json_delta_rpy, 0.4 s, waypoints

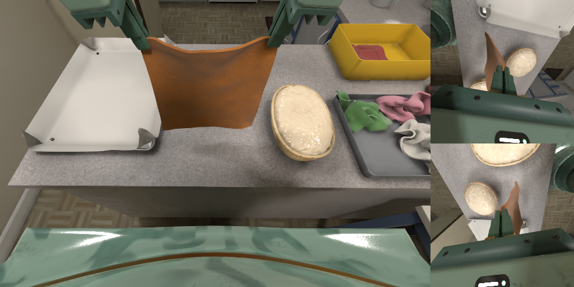R 418 -98 328, 28 9 -96, -96 -4 -28, 2. L 411 119 328, 28 -12 -95, 96 -2 28, 3. Base. Head 0 60. Camera 119 0 498, 50 0 -87, 0 -100 0

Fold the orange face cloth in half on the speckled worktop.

{"right": {"position": {"x": -40.0, "y": 9.9, "z": -30.0}, "rotation": {"roll": 3.1, "pitch": 11.1, "yaw": 0.7}, "grip": 0.00}, "left": {"position": {"x": -50.0, "y": 9.9, "z": -30.0}, "rotation": {"roll": -3.6, "pitch": 11.2, "yaw": 2.0}, "grip": 0.00}, "base": {"forward": 0.1, "left": 0.2, "turn_left": 0.0}}
